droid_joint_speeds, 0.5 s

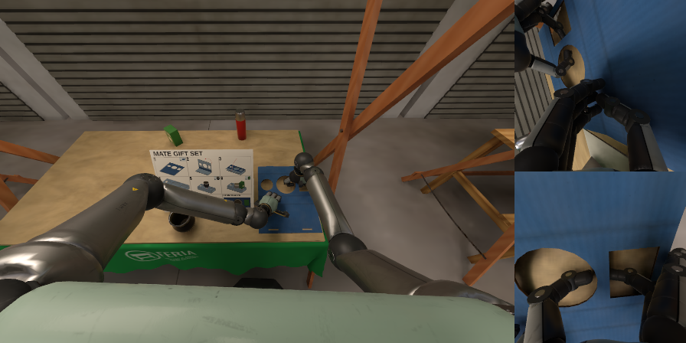R joints 25 2 -10 67 -13 -83 110, 632 -184 0, 15 -5 -99, 3 -100 6, 19, tips 0 -19 128, 23 99 132, 0 17 131, -23 103 129. L joints 59 17 -117 91 8 -53 92, 532 -65 20, 68 -33 -66, -59 28 -76, 0, tips 0 3 141, 23 -2 146, 0 -10 148, -23 -2 146. Torso joints 804. Base. Head 2 52. Camera 125 4 760, 62 2 -79, 3 -100 0

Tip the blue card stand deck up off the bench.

[0.00, 0.00, 0.00, 0.00, 0.00, 0.00, 0.00, 0.90, 0.000, 0.010, 0.000, 0.000, 0.000, 0.000, 0.000, 0.000, 0.000, 0.000, 0.000, 0.000, 0.00, 0.00, 0.00, 0.00, 0.00, 0.00, 0.00, 1.00, 0.000, 0.000, 0.000, 0.000, 0.000, 0.000, 0.000, 0.000, 0.000, 0.000, 0.000, 0.000, 0.000, 0.000, 0.000, 0.000, 0.00, 0.00]
